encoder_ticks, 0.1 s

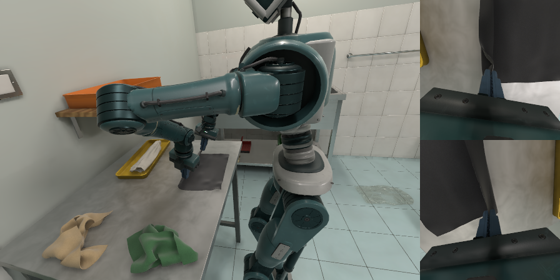R joints 71 54 -106 123 43 -67 -7, 390 -200 868, 32 0 -95, 95 -1 32, 2. L joints 92 23 -126 113 59 -47 1, 389 44 871, 21 -21 -96, -94 21 -25, 2. Torso joints 466. Base. Camera 64 645 1330, 29 -86 -42, -96 -27 -10
2859,2661,841,3448,2536,1283,1969,2,3092,2311,610,3334,2714,1517,2055,2,466,0,0,2048

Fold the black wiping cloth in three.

2834,2669,831,3475,2464,1277,2008,0,3097,2275,590,3350,2676,1480,2036,0,466,0,0,2048
